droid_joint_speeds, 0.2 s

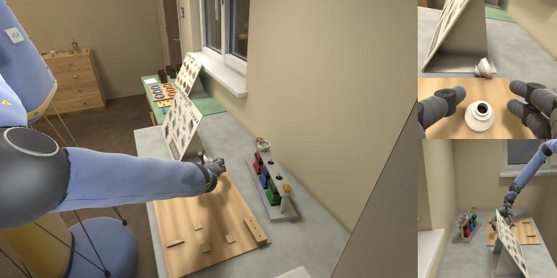R joints 57 64 -100 96 -7 24 128, 699 -273 824, 29 81 -51, 96 -23 17, 60, tips 0 -42 177, 15 40 178, -15 40 178. Torso joints 846. Base. Camera 462 -1011 1471, 27 79 -54, 94 -34 -4

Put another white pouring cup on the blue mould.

[-0.05, -0.03, 0.00, -0.05, 0.03, 0.01, -0.02, 0.61, 0.000, 0.000, 0.000, 0.000, 0.000, 0.000, 0.000, 0.000, 0.000, 0.000, 0.000, 0.000, 0.00]
